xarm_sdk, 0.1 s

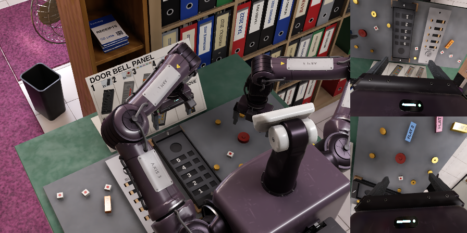R 427 -276 145, 0 0 -100, -87 -49 0, 110. L 512 -4 283, 0 0 -100, 0 100 0, 110. Base. Camera -305 503 1441, 54 -34 -77, -54 -84 0
right.set_servo_cartesian([426.6, -275.9, 144.9, 179.9, 0.3, -60.4])
right.set_gripper_position(850)
left.set_servo_cartesian([512.2, -4.0, 282.6, 179.9, -0.1, 180.0])
left.set_gripper_position(850)
base.move(0.0, 0.0, 0.0)

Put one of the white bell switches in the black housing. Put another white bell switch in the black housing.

right.set_servo_cartesian([426.6, -273.6, 143.0, 179.9, 0.1, -60.4])
left.set_servo_cartesian([512.6, -3.7, 280.3, 179.8, -0.1, 179.2])
